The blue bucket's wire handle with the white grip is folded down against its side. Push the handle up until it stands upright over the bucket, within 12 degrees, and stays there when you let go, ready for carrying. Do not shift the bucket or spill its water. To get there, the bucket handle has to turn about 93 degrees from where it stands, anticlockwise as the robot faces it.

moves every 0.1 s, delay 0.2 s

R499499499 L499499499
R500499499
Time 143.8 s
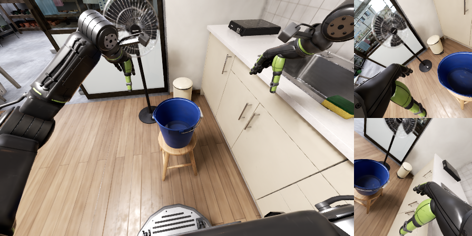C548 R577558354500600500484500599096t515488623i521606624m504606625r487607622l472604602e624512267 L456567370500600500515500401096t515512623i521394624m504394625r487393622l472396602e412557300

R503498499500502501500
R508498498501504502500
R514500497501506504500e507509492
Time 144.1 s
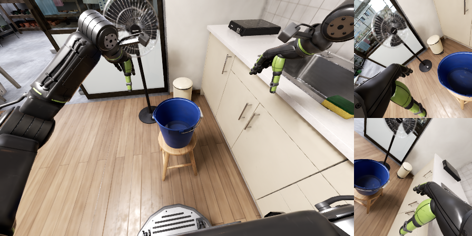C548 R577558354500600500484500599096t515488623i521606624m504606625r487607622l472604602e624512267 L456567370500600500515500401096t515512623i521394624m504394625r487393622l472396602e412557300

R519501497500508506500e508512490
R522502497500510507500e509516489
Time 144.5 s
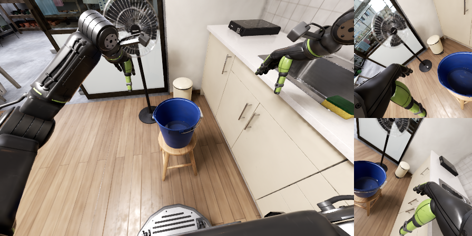C548 R583558354494600501493499600096t515488623i521606624m504606625r487607622l472604602e627516263 L456567370500600500515500401096t515512623i521394624m504394625r487393622l472396602e412557300

R518512498499512512500e510528492
R514515499498511513500
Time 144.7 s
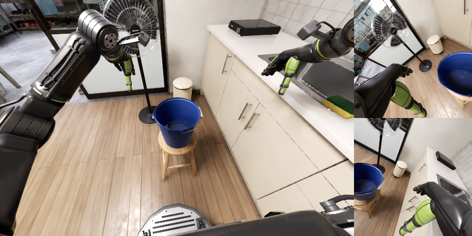C548 R588559354487599502501498600096t515488623i521606624m504606625r487607622l472604602e629521261 L456567370500600500515500401096t515512623i521394624m504394625r487393622l472396602e412557300

R508517501498509513500e507533500
R500518503498508513500e505534504
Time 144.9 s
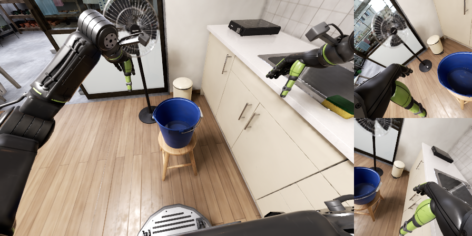C548 R592562354478598503511500599096t515488623i521606624m504606625r487607622l472604602e631527259 L456567370500600500515500401096t515512623i521394624m504394625r487393622l472396602e411557300

R493518506497507512500e502533509
R486517508497505511500e499532514
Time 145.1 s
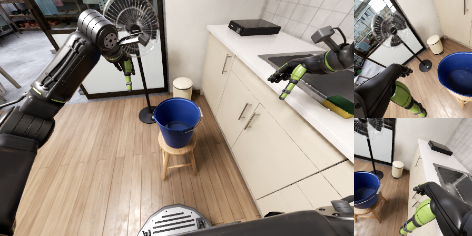C548 R594566354468595503518503598096t515488623i521606624m504606625r487607622l472604602e633535259 L455567370500600500515500401096t515512623i521394624m504394625r487393622l472396602e411557300

R481515509497503511500e497530518
R476512510497501509500e495526521
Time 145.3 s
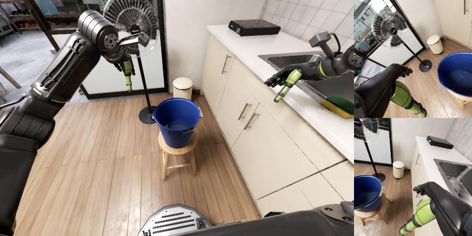C548 R592570356459591503523507597096t515488623i521606624m504606625r487607622l472604602e633542260 L455567370500600500515500401096t515512623i521394624m504394625r487393622l472396602e411557300

R473509511497500507500e494518521
R473505510498499506500e493515520
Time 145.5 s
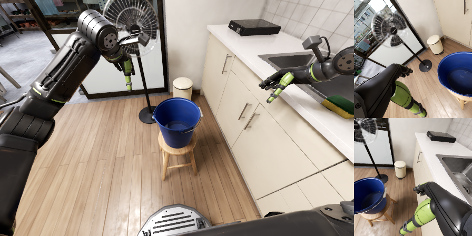C548 R588574358452588502524511596096t515488623i521606624m504606625r487607622l472604602e633549264 L455567370500600500515500401096t515512623i521394624m504394625r487393622l472396602e411557300

R475502508498499505500e493511518
R477502506498499503500e493507517
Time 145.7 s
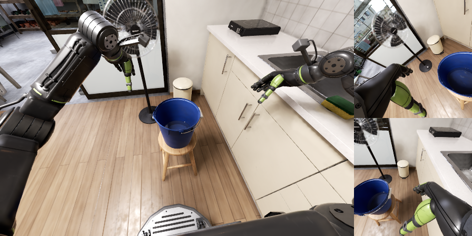C548 R581576361446584499523516596096t515488623i521606624m504606625r487607622l472604602e630555271 L455567370500600500515500401096t515512623i521394624m504394625r487393622l472396602e411557300

R481500505499499502500e494504514
R487499503e496503509
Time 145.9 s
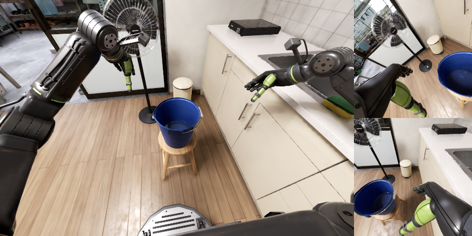C548 R575577363443582497522518596096t515488623i521606624m504606625r487607622l472604602e629556275 L455567370500600500515500401096t515512623i521394624m504394625r487393622l472396602e411557300

R493498501
R497499500
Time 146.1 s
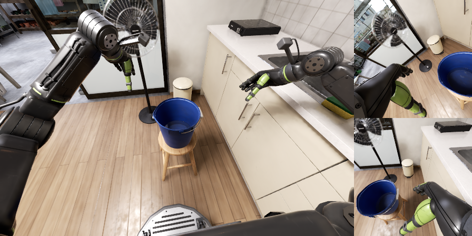C548 R571577364442581496521519596096t515488623i521606624m504606625r487607622l472604602e628557277 L456567370500600500515500401096t515512623i521394624m504394625r487393622l472396602e411557300

hold
hold
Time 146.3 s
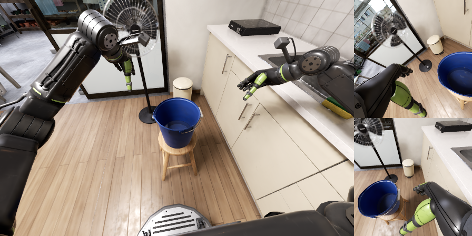C548 R571577364442581496521519596096t515488623i521606624m504606625r487607622l472604602e628557277 L456567370500600500515500401096t515512623i521394624m504394625r487393622l472396602e411557300

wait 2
R499498498
R499497498
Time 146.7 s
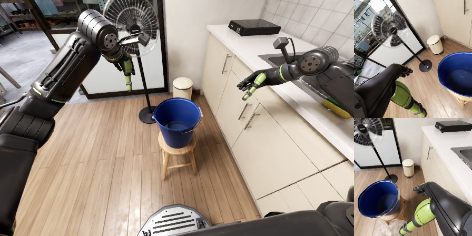C548 R570577364442581497521519596096t515488623i521606624m504606625r487607622l472604602e628557277 L456567370500600500515500401096t515512623i521394624m504394625r487393622l472396602e411557300

R499497498
hold
hold
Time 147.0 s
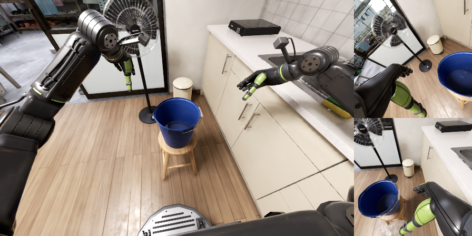C548 R570577364442581497521519596096t515488623i521606624m504606625r487607622l472604602e628557277 L456567370500600500515500401096t515512623i521394624m504394625r487393622l472396602e411557300

R491505506497503499500t500504501i500496501m500495500r500495500l500497502
R483513515495507498500t500512501i500488501m500488500r500488500l500491505
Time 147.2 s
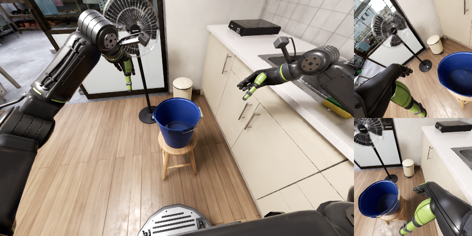C548 R570576364442581497521519596096t515488623i521606624m504606625r487607622l472604602e628557277 L456567370500600500515500401096t515512623i521394624m504394625r487393622l472396602e411557300

R475522524493509497500t500510501i500486501m500488500r500488500
R470528529493510496500t500505501i500497500m500501500r500495500l501495502
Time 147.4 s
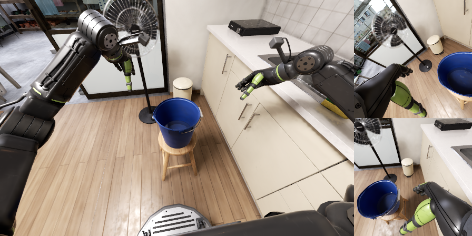C548 R568578367442582496524522595096t515490624i521603625m504603625r488603622l472603603e627558280 L455567370500600500515500401096t515512623i521394624m504394625r487393622l472396602e411557300

R468531531493510496500t500515501i500494501m500497500r500495500l501496502
R469532530493511496500t500504500i500498500m500495500l500498501
